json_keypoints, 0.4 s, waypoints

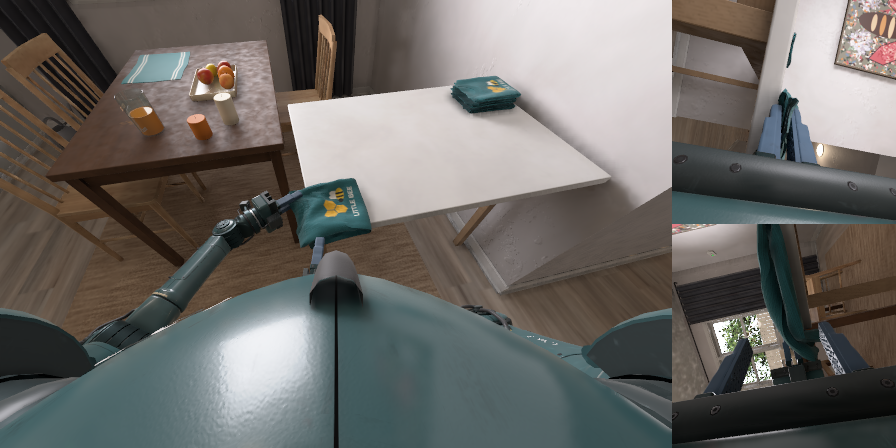R 366 35 798, 99 -6 -9, -9 -3 -100, 74. L 555 110 787, 62 -79 -1, 0 -1 100, 8. Base. Head 0 54. Camera 102 0 1286, 58 0 -81, 0 -100 0
{"right": {"points": [247.2, 43.2, 809.0, 370.9, 36.7, 844.8, 361.9, 34.2, 750.9]}, "left": {"points": [480.8, 204.7, 787.9, 555.0, 110.3, 801.0, 555.0, 110.5, 773.2]}, "base": [0.0, 0.0, 0.000], "head": [0.001, 0.948]}

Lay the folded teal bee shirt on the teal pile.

{"right": {"points": [246.7, 46.5, 798.1, 369.1, 38.3, 837.9, 363.2, 36.1, 743.7]}, "left": {"points": [481.1, 204.8, 788.0, 555.3, 110.4, 800.3, 555.3, 110.6, 774.2]}, "base": [0.0, -0.1, 0.000]}
